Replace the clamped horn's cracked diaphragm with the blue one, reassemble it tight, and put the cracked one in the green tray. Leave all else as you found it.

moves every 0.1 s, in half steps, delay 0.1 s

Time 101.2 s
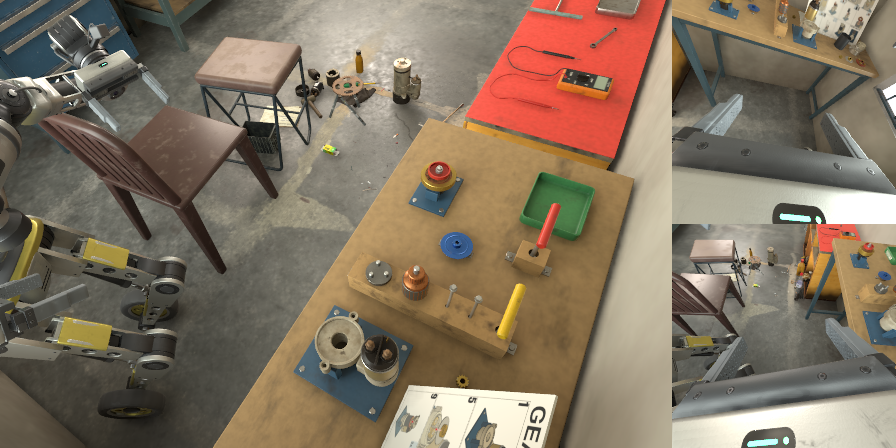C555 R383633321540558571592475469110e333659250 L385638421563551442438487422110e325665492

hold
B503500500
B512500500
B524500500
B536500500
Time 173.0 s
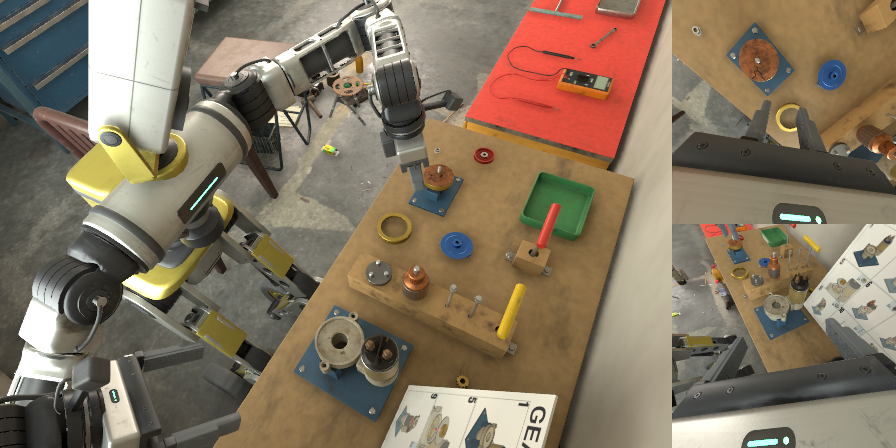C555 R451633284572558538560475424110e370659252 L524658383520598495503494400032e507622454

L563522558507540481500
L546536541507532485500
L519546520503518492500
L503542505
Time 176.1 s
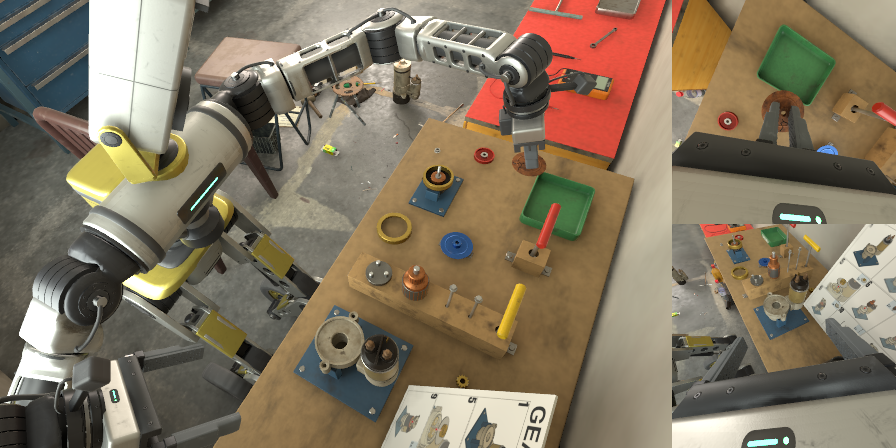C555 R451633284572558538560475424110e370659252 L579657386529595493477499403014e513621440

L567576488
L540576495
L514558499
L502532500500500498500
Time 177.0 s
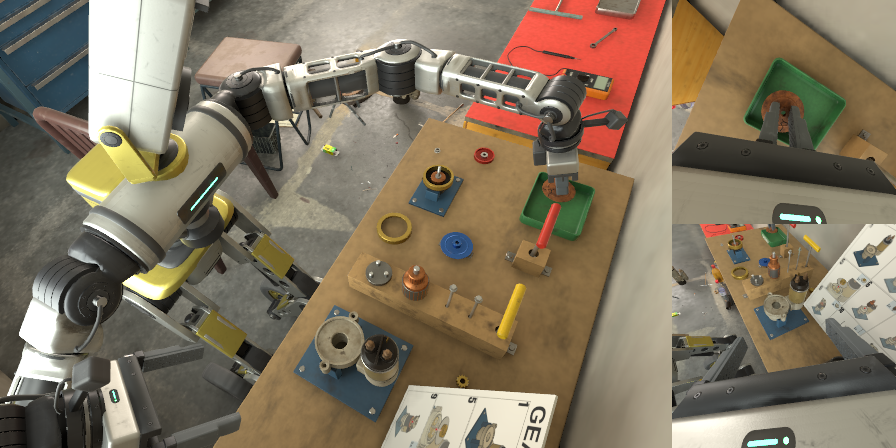C555 R451633284572558538560475424110e370659252 L594674383530595493478500402014e517628426

L500520500
L500530500
L500534500
L500526502
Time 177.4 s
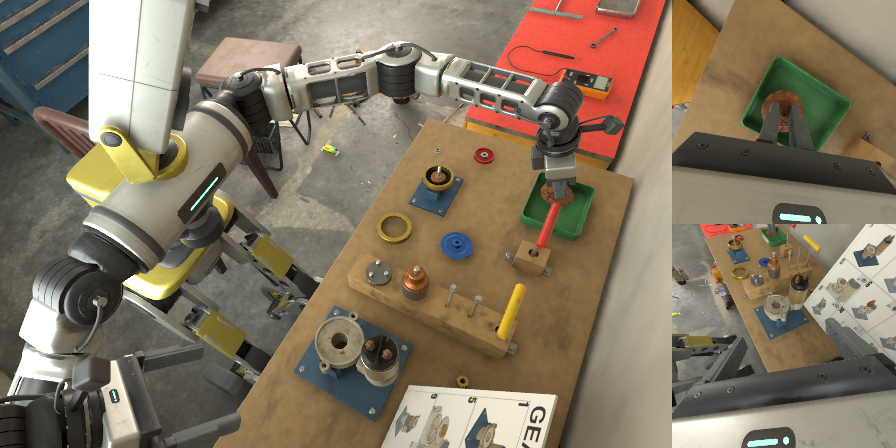C555 R451633284572558538560475424110e370659252 L594678383530595493478500402014e517630426

L500516500
L500510500
hold
hold
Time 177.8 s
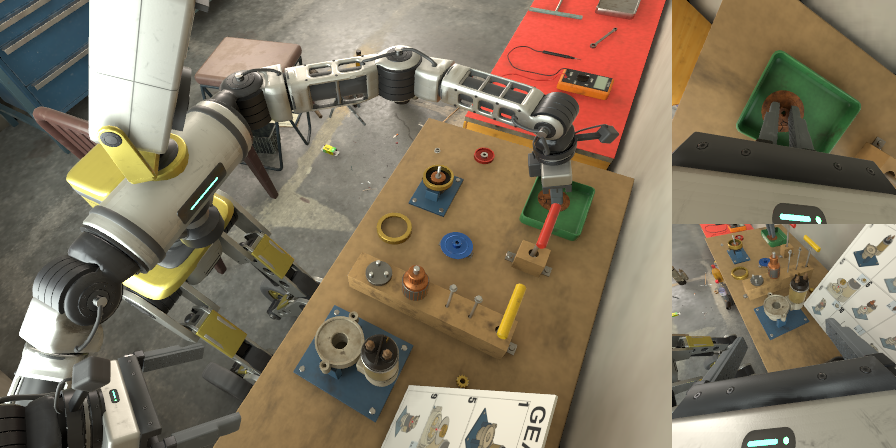C555 R451633284572558538560475424110e370659252 L594682383530595493478500402014e517632426

L500502500500500500511
hold
hold
hold
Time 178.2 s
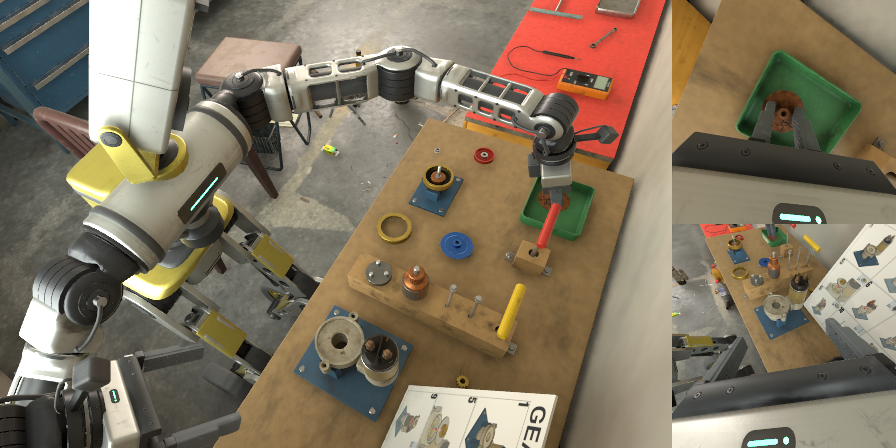C555 R451633284572558538560475424110e370659252 L594682383530595493478500402025e517632426

L500494500
L500478500
L496460499500502500500
L485440493500506500500
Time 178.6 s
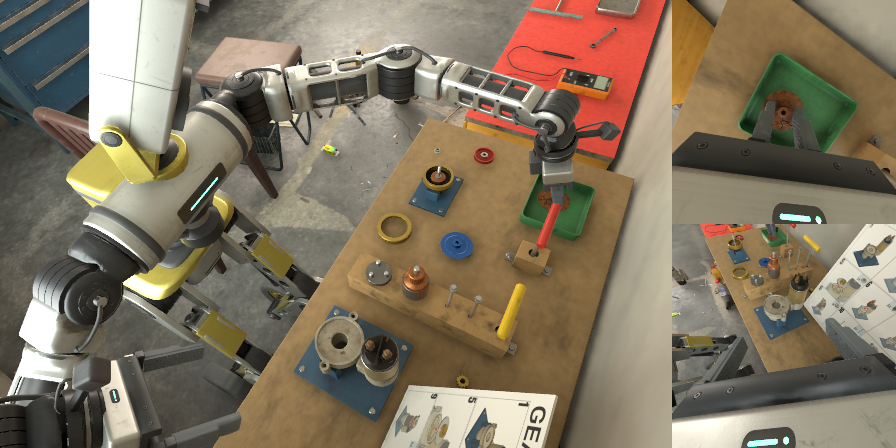C555 R451633284572558538560475424110e370659252 L594679383530595493478500402025e517631426

L467436482500510500500
L437452468500514500500
L416476459500516502506
L406490455500514502500
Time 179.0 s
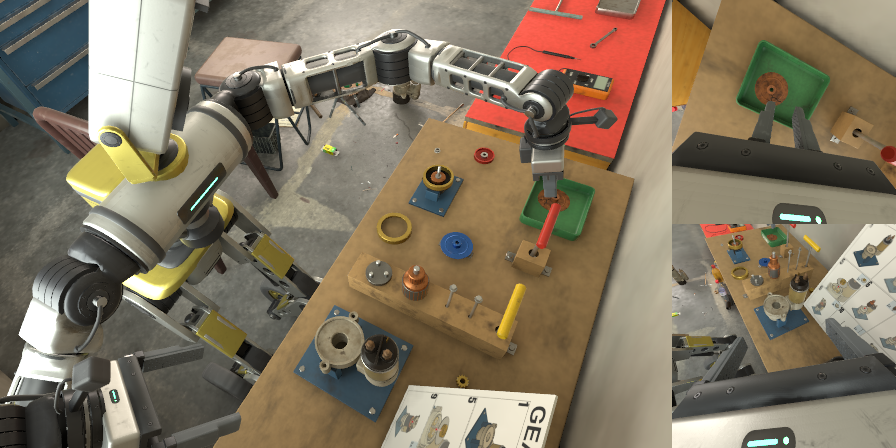C555 R451633284572558538560475424110e370659252 L584668378530595491470500405028e516626431

L403498452500514500500
L403502450500514500500
L403502452500514502500
L403504452500514502500
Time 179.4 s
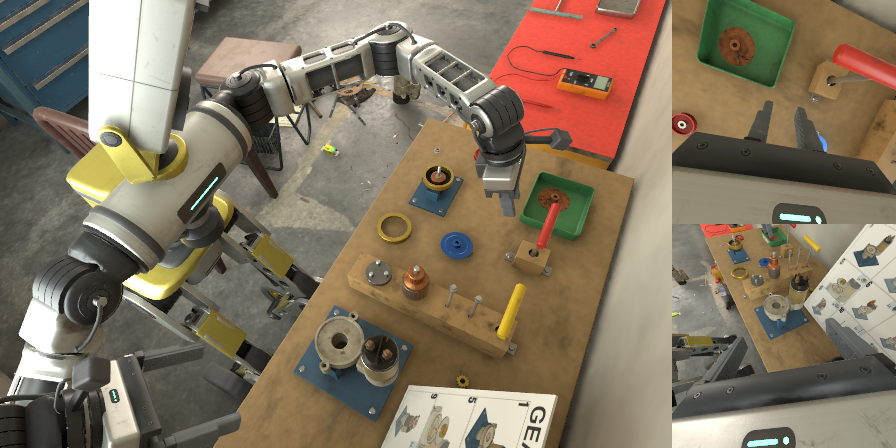C555 R451633284572558538560475424110e370659252 L563667368529595488460500408031e514626438

L406508455500514502500
L416518459500514502500e504500489
L437526468500512500500e503504492
L467530482500508500500e500504498
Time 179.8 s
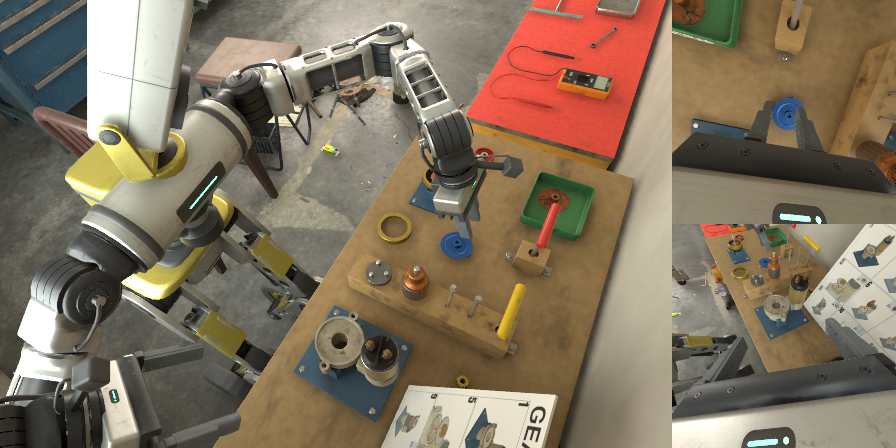C555 R451633284572558538560475424110e370659252 L543669359527595485450500413031e514626438

L489526494e500508498
L498510498
L500502500
hold
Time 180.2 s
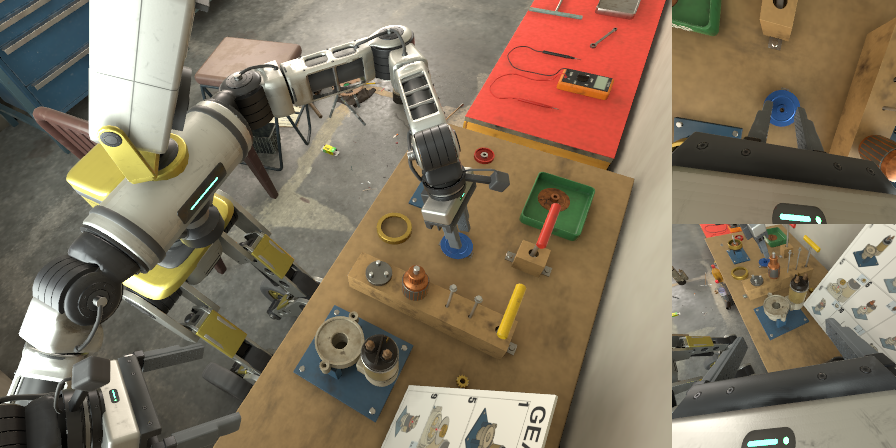C555 R451633284572558538560475424110e370659252 L541674357527595484448500414031e515627437

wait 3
L502500500
hold
hold
L500514500
L500528500
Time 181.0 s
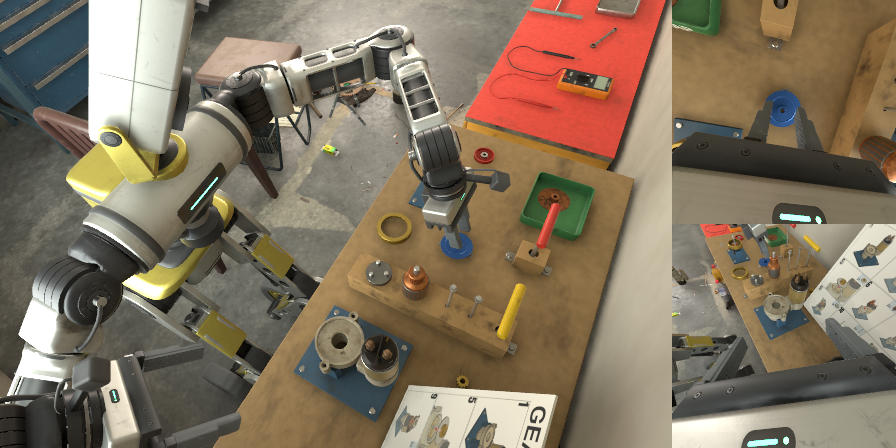C555 R451633284572558538560475424110e370659252 L541674357527595484448500414031e515627437

L498528500
L500520500
L500510500
L500504500
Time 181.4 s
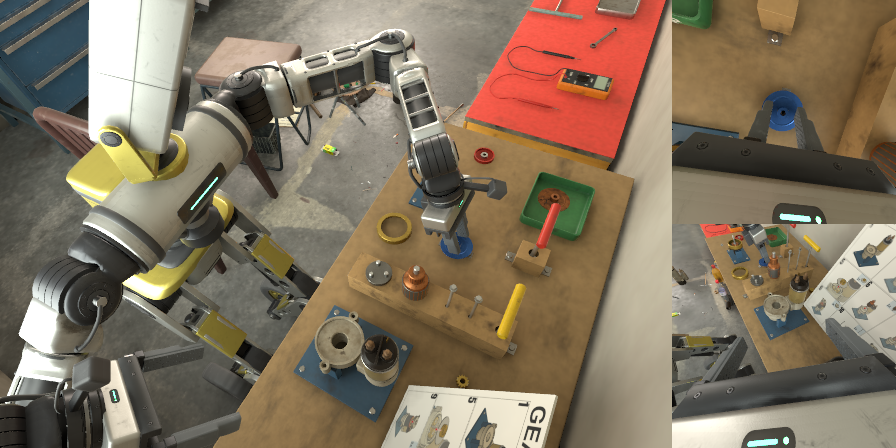C555 R451633284572558538560475424110e370659252 L541679357527595484448500414031e515630437

hold
L500500500500500500478
hold
hold
